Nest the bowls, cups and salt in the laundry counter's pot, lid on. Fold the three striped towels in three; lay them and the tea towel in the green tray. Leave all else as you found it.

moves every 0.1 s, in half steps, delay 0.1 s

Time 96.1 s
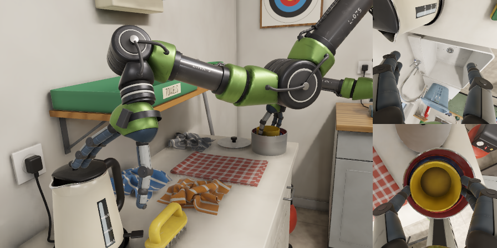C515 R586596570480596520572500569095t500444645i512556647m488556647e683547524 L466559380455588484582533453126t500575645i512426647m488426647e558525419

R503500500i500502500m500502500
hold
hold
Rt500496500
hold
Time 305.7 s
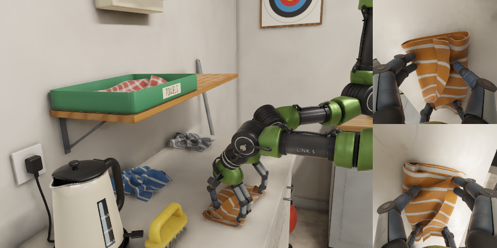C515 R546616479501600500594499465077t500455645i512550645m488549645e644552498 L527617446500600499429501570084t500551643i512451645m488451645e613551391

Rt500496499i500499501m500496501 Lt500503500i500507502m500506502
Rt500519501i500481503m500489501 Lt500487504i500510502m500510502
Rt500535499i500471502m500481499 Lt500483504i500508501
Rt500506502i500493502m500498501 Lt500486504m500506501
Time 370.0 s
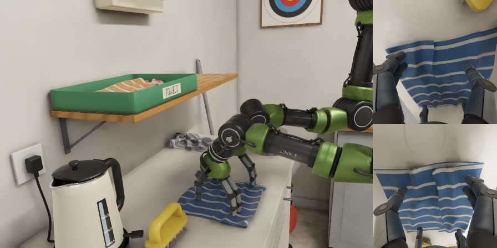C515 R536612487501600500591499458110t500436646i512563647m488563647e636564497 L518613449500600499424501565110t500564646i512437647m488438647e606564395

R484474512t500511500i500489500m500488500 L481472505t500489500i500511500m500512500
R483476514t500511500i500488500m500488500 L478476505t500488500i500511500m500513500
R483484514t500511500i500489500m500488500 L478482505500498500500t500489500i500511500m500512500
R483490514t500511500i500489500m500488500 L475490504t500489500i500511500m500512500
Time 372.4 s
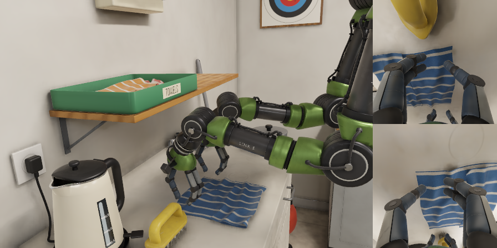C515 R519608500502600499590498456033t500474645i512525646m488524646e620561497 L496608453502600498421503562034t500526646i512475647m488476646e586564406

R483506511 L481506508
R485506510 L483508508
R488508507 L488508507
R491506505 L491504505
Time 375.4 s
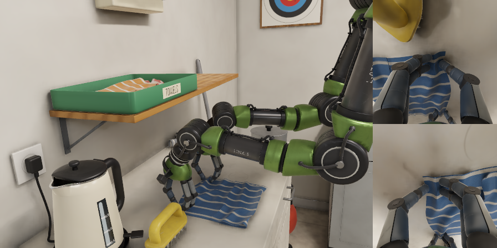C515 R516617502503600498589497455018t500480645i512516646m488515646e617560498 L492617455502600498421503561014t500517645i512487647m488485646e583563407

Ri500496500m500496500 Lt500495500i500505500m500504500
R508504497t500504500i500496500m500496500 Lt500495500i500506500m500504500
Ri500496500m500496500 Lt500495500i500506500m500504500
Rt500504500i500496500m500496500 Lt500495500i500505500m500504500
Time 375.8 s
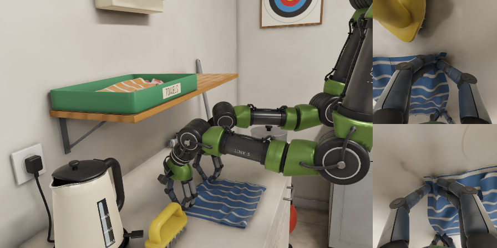C515 R516617501503600498589496455010t500484645i512511646m488510646e617560498 L493617455503600497421504561004t500512646i512493647m488489646e583563407

Ri500496500m500496500 Lt500495500i500506500m500504501
Rt500503500i500496500m500496500 L503506498t500494499i500506499m500504500
Rt500503500i500496500m500496500 Lt500494499i500502499m500505500
Rt500503500i500496500m500496500 Lt500498499m500506500
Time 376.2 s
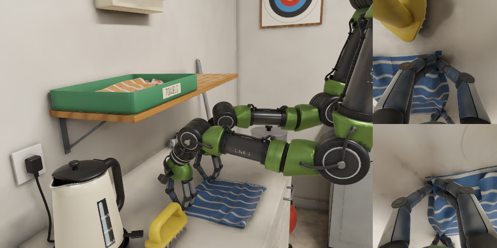C515 R516617501503600498589496455004t500486645i512507646m488507646e617560498 L493617455503600497421504561000t500510646i512494648m488493647e583563407

Rt500504500i500496500m500495500
Ri500496500m500495500 Lt500497499m500504499
Rt500505500i500495500m500495500 Lt500487494i500510496m500509495
Rt500505498i500496498m500495498 Lt500476487i500518491m500517490
Rt500517492i500487494m500486493 Lt500469481i500524487m500523486
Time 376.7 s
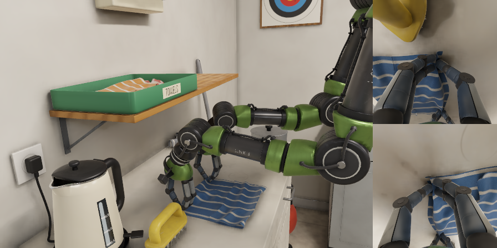C515 R516616501503600498589496455001t500487646i512504647m488505648e617560498 L493617455503600497421504561000t500510646i512495647m488495647e583563407

Rt500527485i500479489m500478488
R504506499t500529482i500477487m500476486 Lt500471482
Rt500528483 Lm500521488
hold
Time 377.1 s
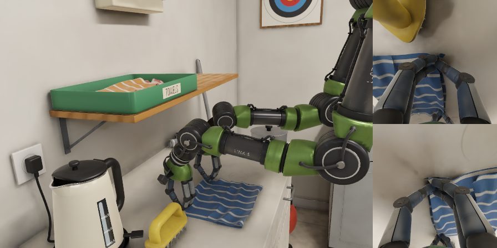C515 R516617501503600498589496455000t500489645i512502646m488502646e617560498 L493617455503600497421504561000t500509645i512496646m488496646e583563407

Ri500479488
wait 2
R506502501 L506502498
R506500501501500502500 L506500498501500502500
R507498499502500503500 L508496497502500503500
R509494498502500506500 L508490497504500505500
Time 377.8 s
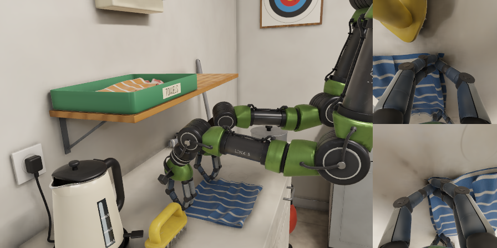C515 R516617501503600499589497455000t500489644i512501646m488502646e617560498 L494617454503600498421503561000t500508645i512496646m488497646e584564407

R513488494502500506500 L512484496504500505500t500472483
R518484494502500506500 L516478495504502505500
R521478491t500527485 L519474492
R525474490m500479488 L524472491
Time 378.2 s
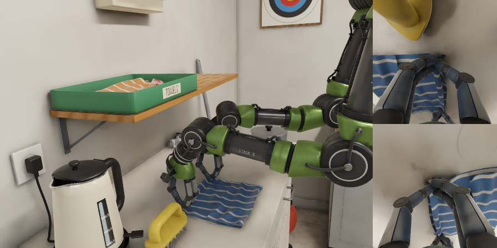C515 R518614500500600500589500455000t500490644i512502646m488501646e621561497 L495614454500600500421500562000t500508645i512496646m488497646e587564405

R530472486 L530472489501504502500
R533470484 L534470486
R536470481 L539470485500504500500
R541470481 L542470482
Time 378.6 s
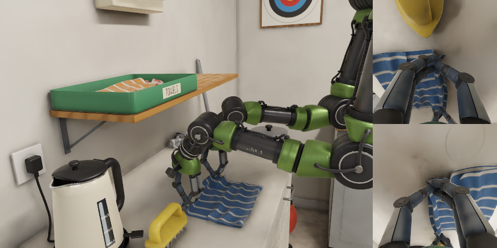C515 R523610498499600500589500455000t500490644i512502646m488501646e625562497 L500610452499600500422499563000t500508645i512496646m488497646e591565403

R542472479 L545472482499504498500
R547476478 L546476481
R547478478 L548480480500504500500
R548484477 L548484480
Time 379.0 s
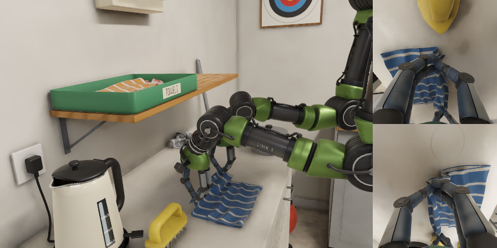C515 R528607495499600500589501455000t500490644i512502646m488501646e629563497 L506606449500600500423500564000t500508645i512496646m488497646e595565401

R547488478 L548488480500502500500
R548496477 L548494480
R545502480 L547502478
R545510480 L545510480
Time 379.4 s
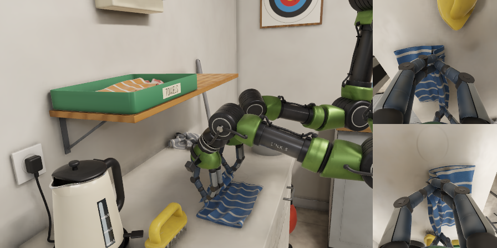C515 R535605491499600500589501455000t500490644i512502646m488501646e635564497 L513605446500600500424500565000t500508645i512496646m488497646e602565398

R539518482 L539518482
R534524486 L534524486
R527530489 L528528488
R524532491 L523532490
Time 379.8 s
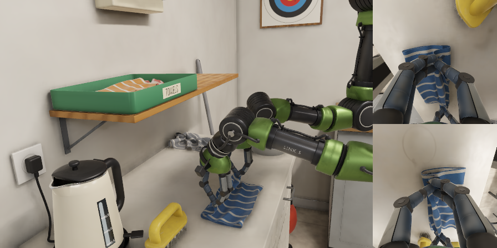C515 R541608488499600500589500455000t500490644i512502646m488501646e641565497 L519608443500600500424500565000t500508645i512496646m488497646e609564395

R519530492 L518530491
R513522494 L513524494
R510514497
L506506498
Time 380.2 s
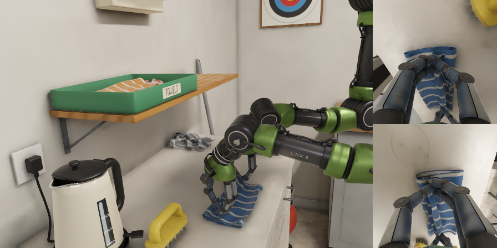C515 R544612487500600500589500455000t500490644i512502646m488501646e644565498 L521612442500600500424500565000t500508645i512496646m488497646e612564393

hold
hold
R502500499
hold
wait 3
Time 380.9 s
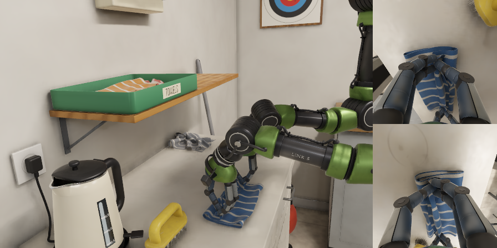C515 R544613487500600500589500455000t500490644i512502646m488501646e644565498 L521613441500600500424500565000t500508645i512496646m488497646e613564393

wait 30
R500500503t500525486i500481489m500480489 L498502501t500474484i500520488m500519489
R497502502t500511493i500495495m500495495 L497502502t500489493i500506495m500505496
Rt500489500i500518500m500518500 L497502502t500512500i500484500m500484501
Rt500477502i500524501m500526501 Lt500525501i500474500m500472501
Rt500473502i500527501m500527501 Lt500530502i500470501m500469502
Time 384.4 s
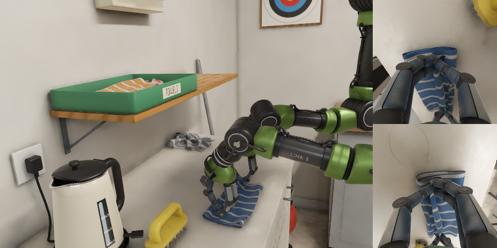C515 R543613487500600500589500455012t500483644i512513646m488512646e644565498 L521613442500600500424500565012t500515644i512486646m488486646e612564393

Rt500482502i500521501m500522501 Lt500520502i500480501m500479501
Ri500512500m500512500 Lt500508500i500491500m500491500
Rt500499500m500505500 Lt500501500i500498500m500498500
Ri500502500
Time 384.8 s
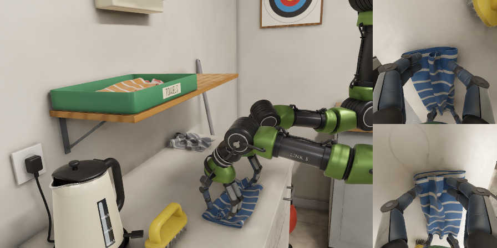C515 R543613487500600500589500455049t500466646i512532646m488532646e644565498 L521613442500600500424500565051t500535646i512467646m488467647e612564393

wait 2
R501486502 L501486502
R501474502 L500474500
R498464501 L498462501
R498462501 L498462501
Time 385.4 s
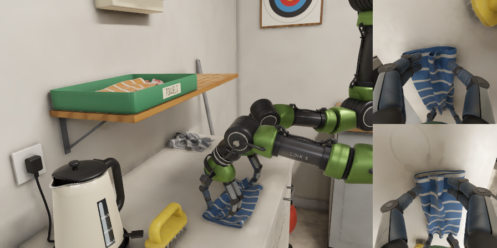C515 R543612487500600500589500455050t500466646i512533646m488533646e643565498 L521612442500600500424500565051t500535646i512467646m488467647e612564393

R500470500 L500470500
hold
L503492500
hold
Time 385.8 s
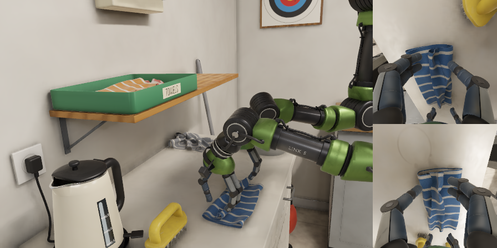C515 R543607487500600500589500455050t500466646i512533646m488533646e643565498 L520607442500600500424500565051t500535646i512467646m488467647e611564394

hold
hold
R499498498t500504500i500496500m500496500 L500498503500502500500t500496500i500504500m500505500
R496498498500498500500t500512500i500488500m500488500 L499498506t500488500i500512500m500512500
R493498495t500512500 L499498511t500488500m500512500
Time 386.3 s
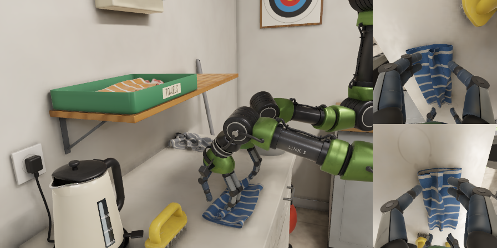C515 R543607487500600500589500455047t500467646i512532647m488531646e642565498 L520607442500600500424500565048t500533646i512468647m488468647e610564394

R489498493500496500500t500512500i500488500m500488500 L498498514499502498500t500488500i500512500m500513500
R488498491500496500500t500512500i500488500m500488500 L498498517t500487500i500512500m500513500
R488498491499494498500t500503499i500498499m500498499 L496498518499502498500t500497499i500502499m500503499
R489498493t500512495i500491497m500491497 L498498520t500488495i500509497m500510496
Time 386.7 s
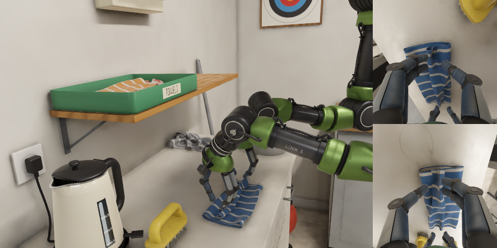C515 R541607486500600500590500457017t500482646i512517647m488517647e640565497 L520606444501600499425501566018t500518646i512482647m488483647e608564395

R489498493499496498500t500504500i500495500m500495500 L499498518499502498500t500496500i500505500m500504500
R488498491499496498500t500510497i500492498m500492498 L499498518t500497501i500503501m500503501
R488498491t500516493i500487495m500487495 L499498518t500500503i500501502m500501502
R490500490499496498500t500499501i500501501m500501501 L496500518500502500500t500495498i500504498m500505498
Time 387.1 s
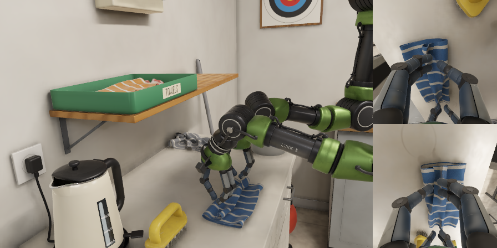C515 R539607485501600499591499459003t500490643i512511645m488511645e638564497 L519606447501600499426502567008t500513645i512487646m488488647e606565395

R490502490502496499500t500504499i500496499m500496499 L496502518t500484493i500513495m500513495
R491508492500496500500t500491505i500505503m500505503 L498508514499502498500t500501500i500501500m500499500
R493512495500496500500t500501500i500499500m500499500 L500514510499502498500t500505502m500496502
R498518497t500494503i500504502m500504502 L501520507
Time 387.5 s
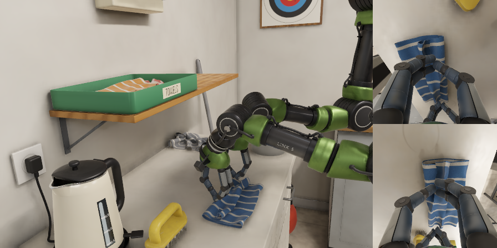C515 R537607484502600499592498461000t500494642i512508644m488508644e636564496 L519607450501600499426502567000t500504642i512494644m488495644e605565396

R500520500t500496502 L501522504m500497501
R502522499 L501524502
R503522500 L503524500
R503524500 L503524500
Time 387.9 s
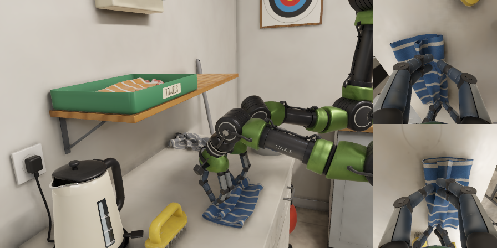C515 R536610484502600499592498462005t500488645i512511646m488511646e636564496 L518610451502600498427503568007t500512645i512489646m488489647e604565396

R503522500 L503524500
R503524500 L503524500
R503522500 L502522499
R503520500 L502520499
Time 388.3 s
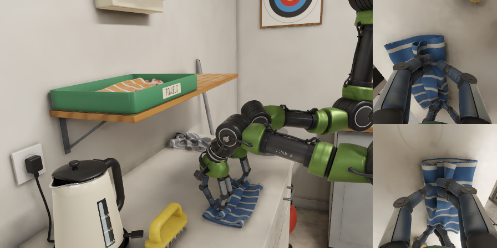C515 R537614484502600499592498462006t500488646i512511646m488511646e636564496 L518614451502600498427503568007t500512645i512489646m488488646e604565396

R500514500 L502514499
hold
Rt500499500 L503504500
hold
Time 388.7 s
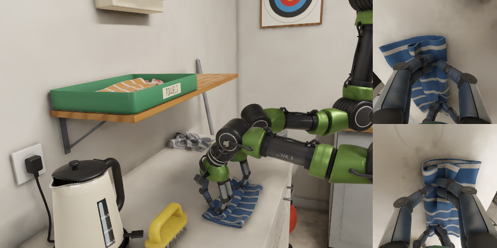C515 R537616484502600499592498462006t500488645i512511646m488511646e636564496 L518617451502600498427503568006t500512645i512489646m488489646e605565396

Rt500498500 Lm500499501
Ri500500501m500500501
Rt500498501
R504504499t500493501i500505501m500506501 L503504498t500505500i500494500m500494501
R512506496t500482500i500516500m500516500 L509504493t500514500i500484500m500483501
R521506494t500471499i500528499m500528499 L517504486501500502500t500522500i500473500m500472500
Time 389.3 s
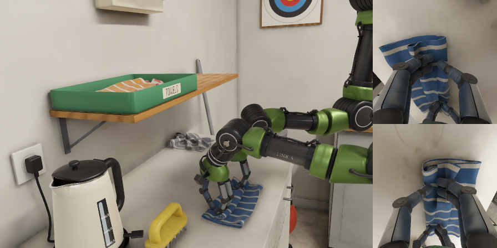C515 R537616484502600499592498462009t500486645i512512646m488512646e636564496 L519617451502600498427503568009t500514645i512487646m488488646e605565396

R530504489501500502500t500461498i500538498m500538498 L525502480t500532499i500463498m500461499
R536502487t500456495i500546496m500546496 L530502476t500539498i500456496m500452496
R536502487t500458494i500550492m500550492 L530502476t500532499i500453492m500449492
R533500490t500480500i500549488m500547488 L524500479t500523500i500468496m500450487
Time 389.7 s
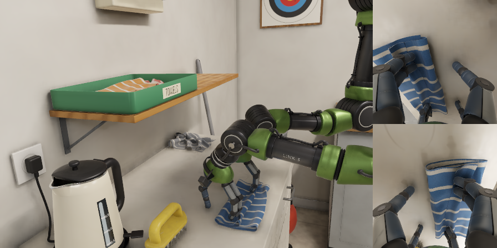C515 R540617482501600499592499462091t500444643i512552645m488552645e639565497 L522617448502600499427502568085t500550645i512447645m488449645e608564394

R522500493t500489504i500536490m500528495 L517498486t500517502i500484502m500460488
Rt500499506i500505504m500501505 Lt500510502i500499505m500494503
Rt500497503i500488509 Lt500508500i500503505m500513510
Ri500483511m500487509 Lt500504499m500521512
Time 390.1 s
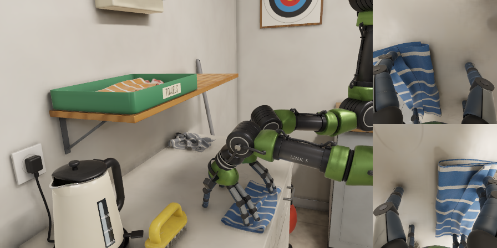C515 R543617481501600499592499462126t500427645i512589638m488584640e642565497 L524617446501600499427502568126t500572646i512423645m488408637e611564392

Ri500489506m500493504 Lt500503499i500503501
Rm500496502 Li500503502
Ri500496502m500497501 Li500503501
Ri500496501
Rt500504500i500493501m500494501 L502500499501500502500t500495501i500506501m500505501
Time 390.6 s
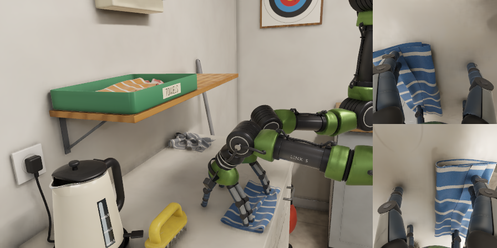C515 R544617481501600499592499462126t500425646i512576646m488575646e642565497 L524617446502600499427502568126t500575645i512425646m488425646e611564392

R504498499501500504500t500512500i500486501m500487501 L503498498504500505500t500487500i500513500m500513500
R506494498503500508500i500487500 L505496496506500508500i500513500
R507494499504500512500t500510499i500488500m500489500 L505494496507500509500t500489499i500512500m500511500
R506494501504500512500t500510499i500488500m500489499 L503494498507500509500t500489499i500513500m500512500
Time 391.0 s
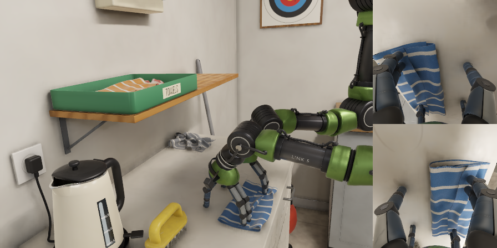C515 R544616481500600500592500462111t500436646i512564647m488564647e644565498 L524617445500600500427500568111t500564646i512435646m488436646e613563391

R503496500505500509500t500511499i500488500m500489499 L500496497506500508500t500488500i500514501m500513500
R500496500503500508500t500512500i500487500m500489500 L499496498506500508500t500487500i500514501m500512500
R497496502503500508500t500513500i500487500m500487500 L496496498508500507500t500487500i500514500m500512500
R497496502503500508500t500513500i500487500m500487500 L494498499t500488500i500513500m500512500
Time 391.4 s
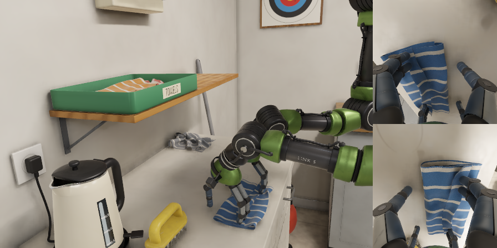C515 R544615481495600502592505462089t500447645i512553646m488553646e645565498 L524616445496600503427495568088t500552645i512446646m488448646e615563391

R495496504503500508500t500512500i500487500m500488500 L493498501505500506500t500488500i500513500m500512500
R495498504503500508500t500512500i500488500m500488500 L493498501505500506500t500488500i500513500m500512500
R494498505502500506500t500512500i500488500m500488500 L493498501505500506500t500488500i500512500m500512500
R494498505502500506500t500512500i500488500m500488500 L491498502t500488500i500512500m500512500
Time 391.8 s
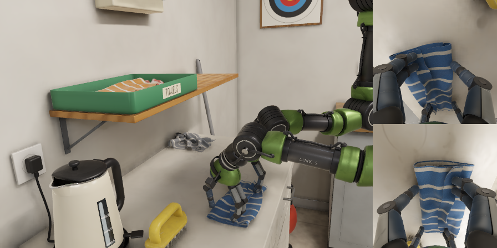C515 R543615481491600504592509462061t500461645i512539646m488540646e646565499 L523615445494600506427491568060t500538645i512459646m488461646e616563390

R492498506502500506500t500512500i500488500m500488500 L491498502504500505500t500488500i500512500m500512500
R492498506502500506500t500512500i500488500m500488500 L490498503504500505500t500488500i500511500m500512500
R492498506502500506500t500512500i500488500m500488500 L490498503504500505500t500490500i500511500m500512500
R492498506502500506500t500505500i500490500m500490500 L490498503504500505500t500495500i500511500m500507500
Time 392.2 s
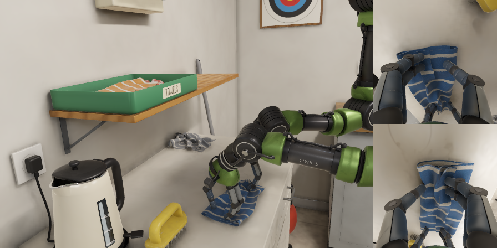C515 R541615482488599505592513462030t500477645i512524646m488524646e647565499 L521615446491599508427488567029t500522645i512474646m488476647e616563391

R492498506502500506500t500505500i500495500m500495500 L490498503504500505500t500496500i500506500m500505500
R492498506502500506500t500501500i500499500m500499500 L491498502504500505500t500498500i500504500m500504500
R491498505502500506500t500512496i500493497m500493497 L491498502504500505500i500501500m500502500
R491498505502500506500t500520491i500485494m500485494 L491498502504500505500t500492497i500506498m500507498
